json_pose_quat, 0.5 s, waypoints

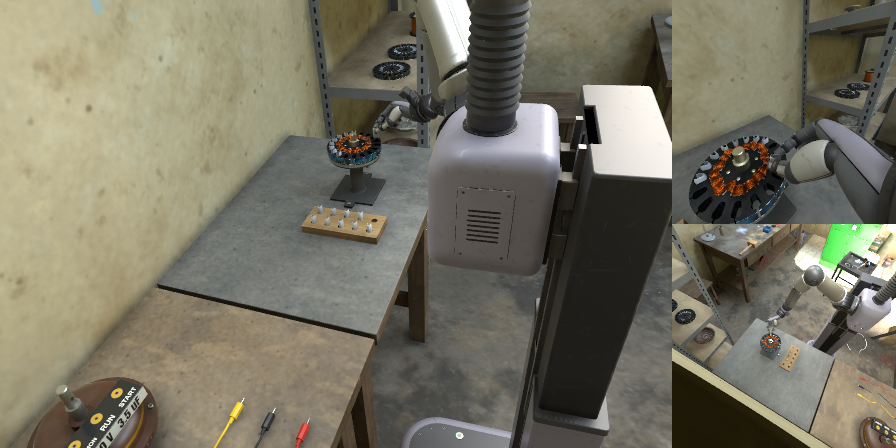R 339 -499 979, 73 29 -61, 39 -92 2, 0, tips 13 32 104, 13 49 105, 6 38 53, -8 36 47. Base. Camera 27 625 1586, 30 -73 -61, -95 -30 -11
{"arm": {"position": [0.339, -0.499, 0.979], "rotation": [0.078, -0.880, -0.181, -0.433], "gripper": 0.000, "thumb": [0.013, 0.032, 0.104], "index": [0.013, 0.049, 0.105], "middle": [0.006, 0.038, 0.053], "ring": [-0.008, 0.036, 0.047]}, "base": [0.000, 0.000, 0.000]}

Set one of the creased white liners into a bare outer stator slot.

{"arm": {"position": [0.338, -0.498, 0.969], "rotation": [0.079, -0.875, -0.180, -0.443], "thumb": [0.014, 0.039, 0.102], "index": [0.015, 0.042, 0.103], "middle": [0.005, 0.038, 0.053], "ring": [-0.008, 0.036, 0.048]}}
